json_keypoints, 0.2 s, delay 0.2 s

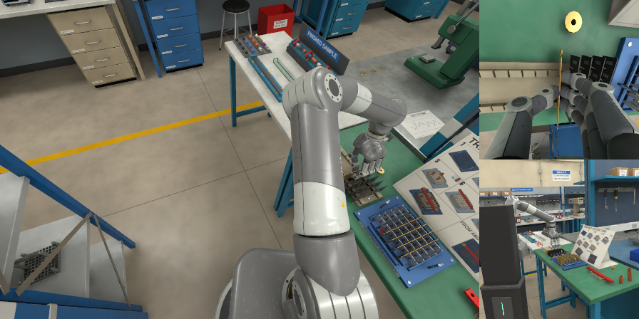R 552 -273 51, -14 -6 -99, -89 -43 16, 0, tips 0 -10 175, 30 9 177, 0 9 177, -30 9 177. Base. Camera 13 163 816, 58 5 -81, 9 -100 0
{"arm": {"points": [568.9, -265.6, 169.4, 560.6, -268.6, 49.3, 542.8, -277.2, 52.4], "thumb": [0.0, -9.6, 174.8], "index": [30.3, 8.8, 177.4], "middle": [0.0, 9.1, 177.2], "ring": [-30.3, 9.3, 177.5]}, "base": [0.0, 0.0, 0.000]}

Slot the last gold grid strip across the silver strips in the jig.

{"arm": {"points": [568.1, -267.1, 196.2, 559.8, -269.8, 76.1, 542.1, -278.4, 79.2], "thumb": [0.0, 14.9, 160.9], "index": [30.3, -4.8, 171.6], "middle": [0.0, -3.8, 171.7], "ring": [-30.3, -4.5, 171.5]}, "base": [-0.1, 0.0, 0.000]}
